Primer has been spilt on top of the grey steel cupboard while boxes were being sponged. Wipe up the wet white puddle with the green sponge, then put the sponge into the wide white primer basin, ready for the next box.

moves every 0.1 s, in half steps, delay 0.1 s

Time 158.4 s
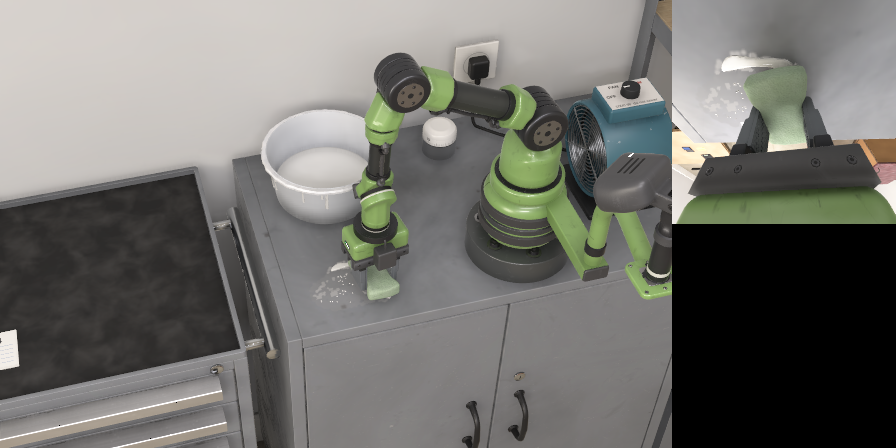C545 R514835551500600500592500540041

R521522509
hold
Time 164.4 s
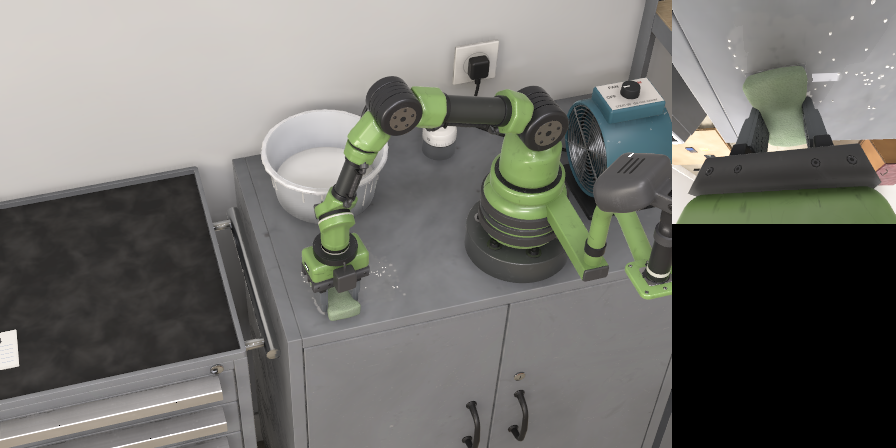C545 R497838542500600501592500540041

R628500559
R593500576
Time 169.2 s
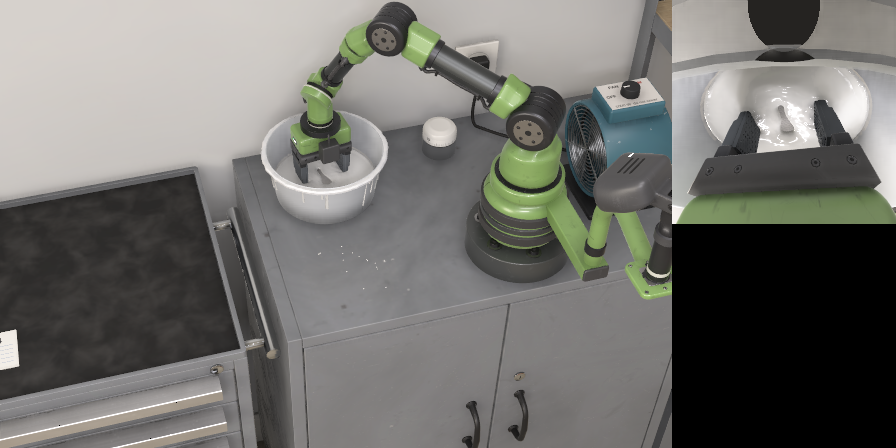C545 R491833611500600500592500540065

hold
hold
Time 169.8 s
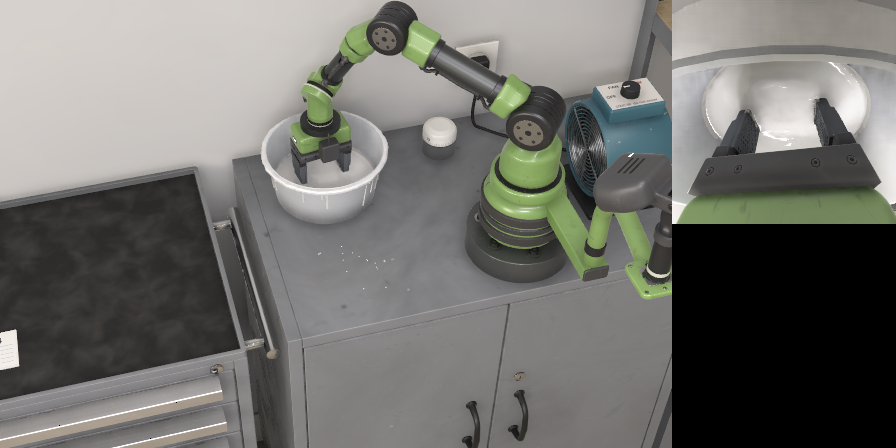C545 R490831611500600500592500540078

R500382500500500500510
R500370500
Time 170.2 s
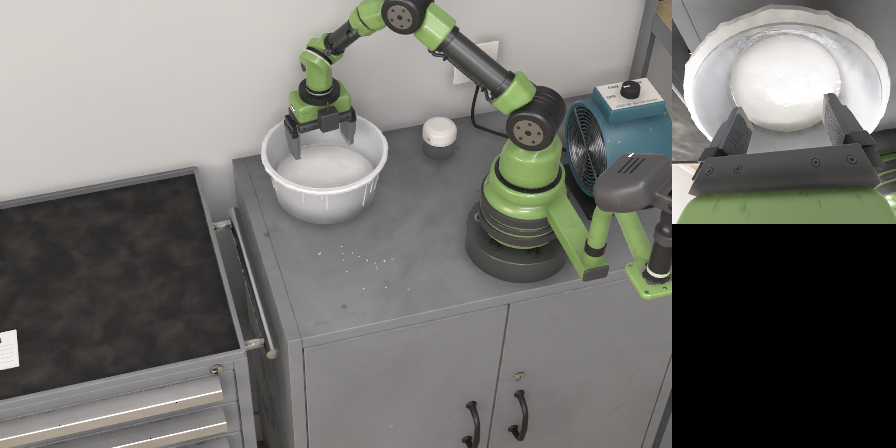C545 R490813611500600500592500540094

R502406499
R502440499
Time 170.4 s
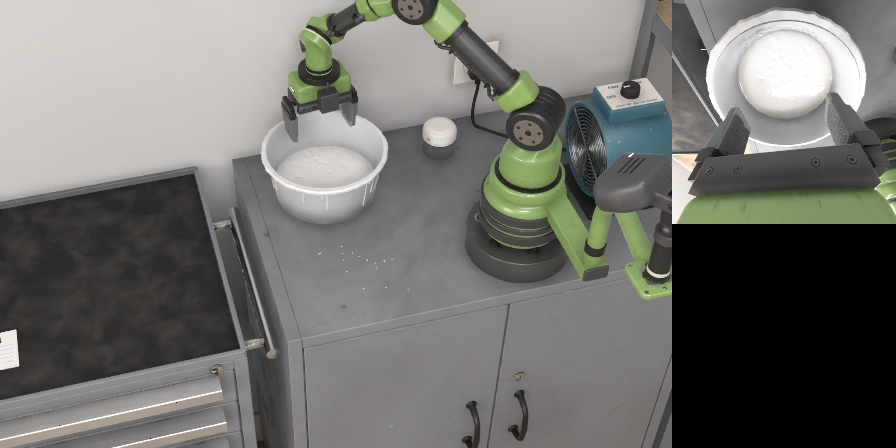C545 R490803611499600500592500540094

hold
hold
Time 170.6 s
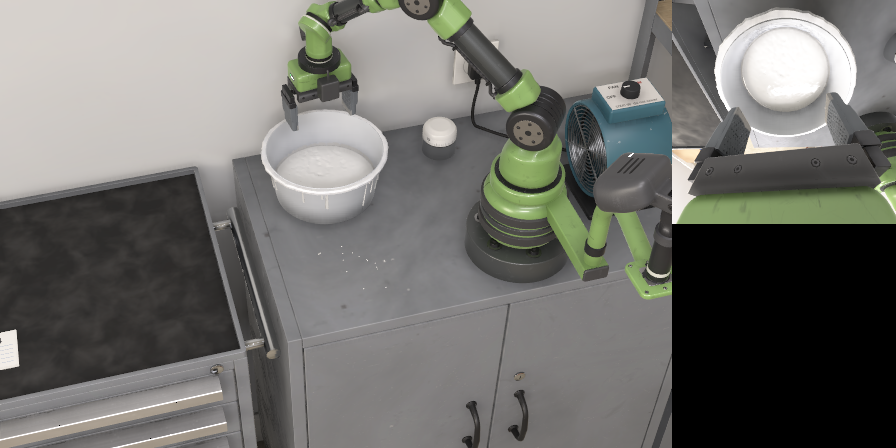C545 R491798611500600500592500540094

hold
hold
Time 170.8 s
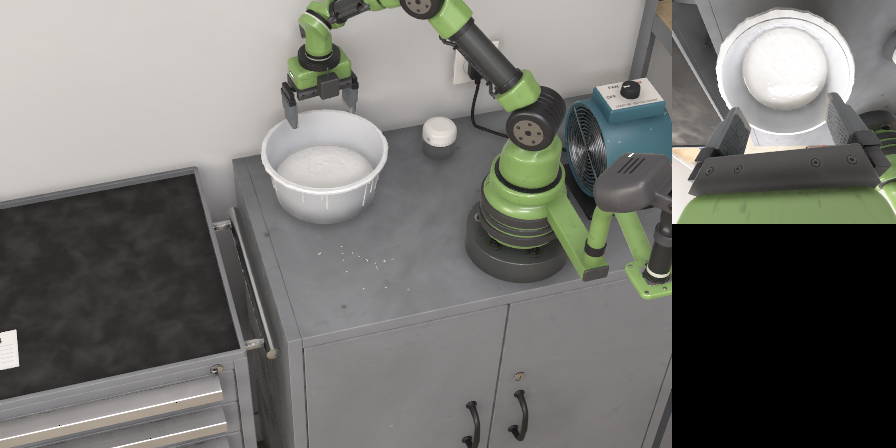C545 R491798611500600500592500540094

hold
hold
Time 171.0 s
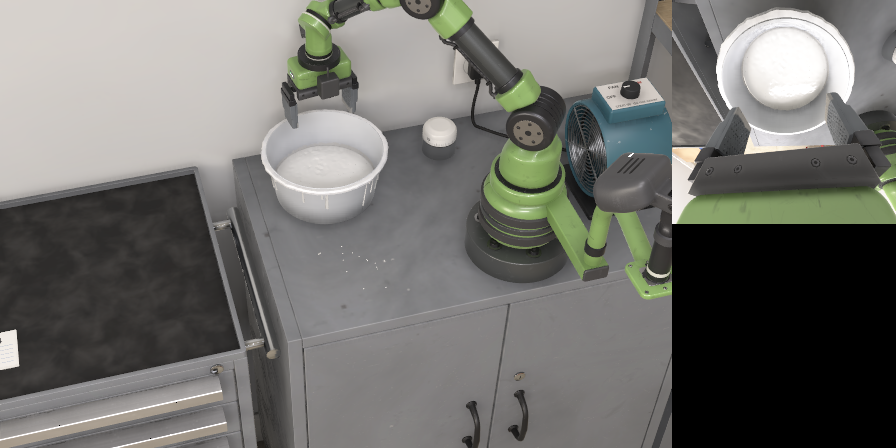C545 R491798611500600500592500540094

hold
hold
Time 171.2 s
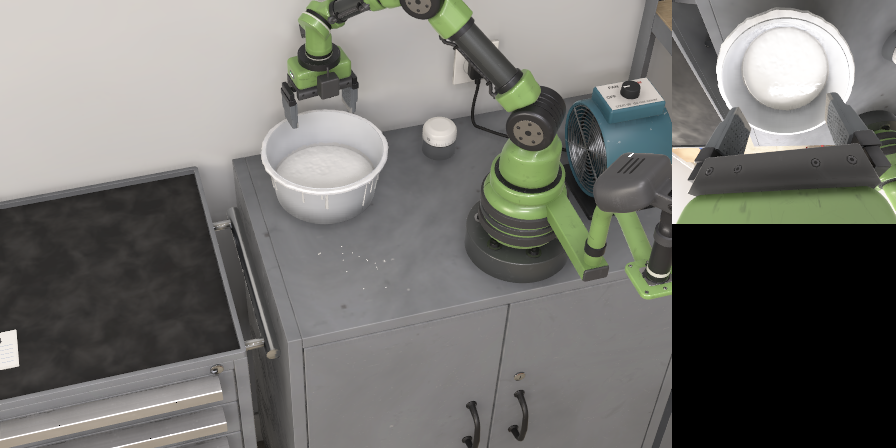C545 R491798611500600500592500540094

hold
hold
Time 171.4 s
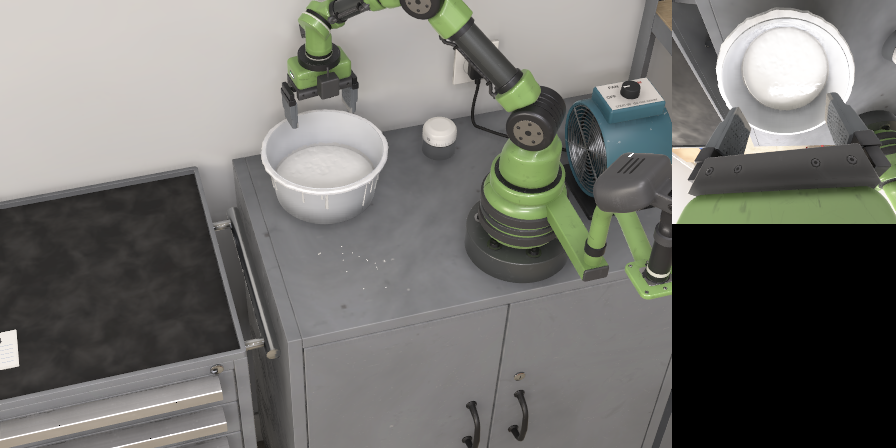C545 R491798611500600500592500540094

hold
hold
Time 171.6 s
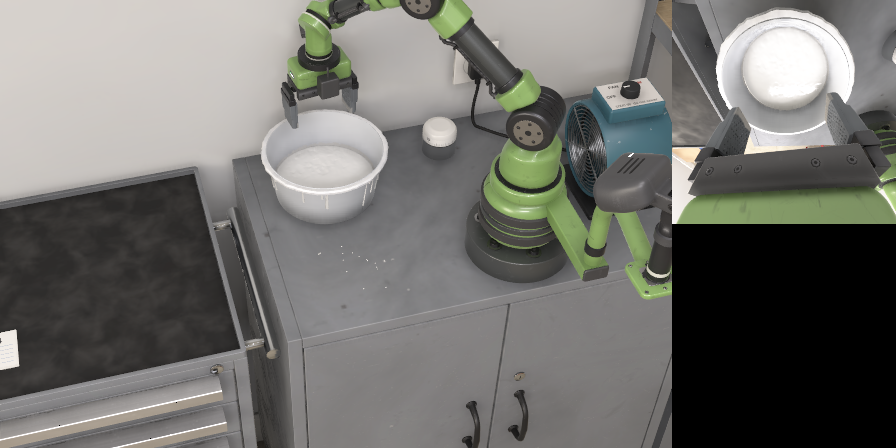C545 R491798611500600500592500540094

hold
hold
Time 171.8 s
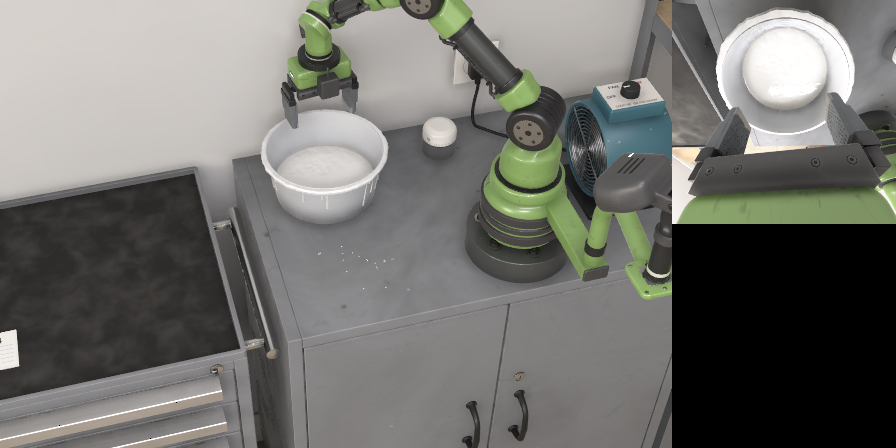C545 R491798611500600500592500540094

hold
hold
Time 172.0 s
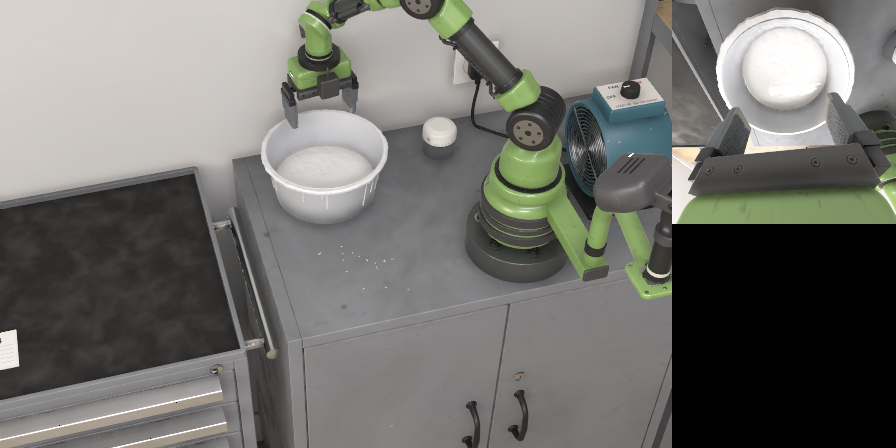C545 R491798611500600500592500540094

hold
hold
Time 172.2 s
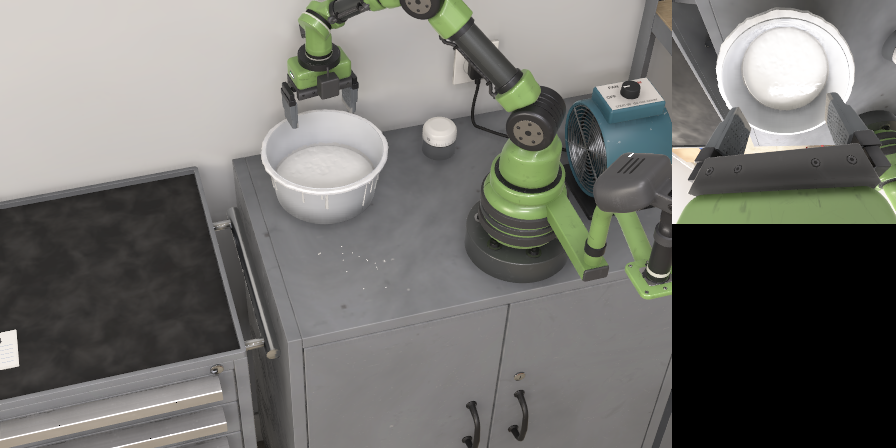C545 R491798611500600500592500540094

hold
hold
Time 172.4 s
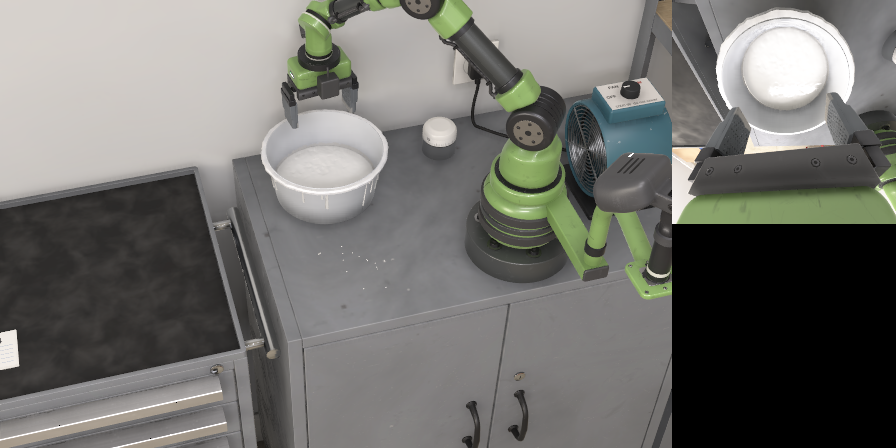C545 R491798611500600500592500540094

hold
hold
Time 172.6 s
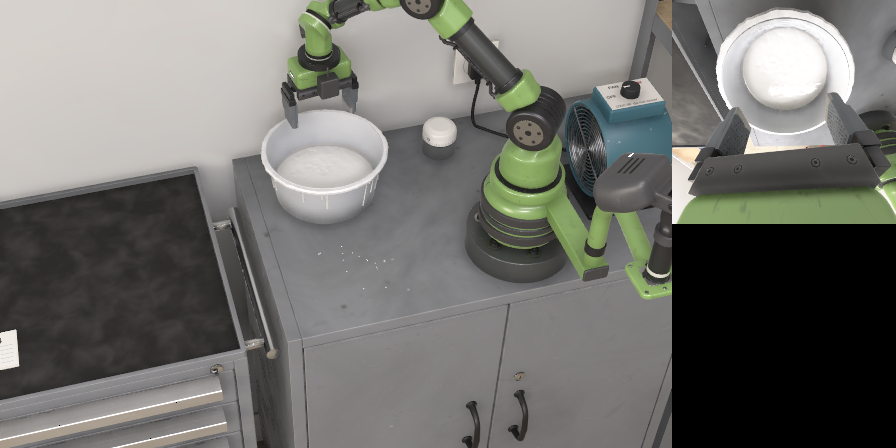C545 R491798611500600500592500540094

done
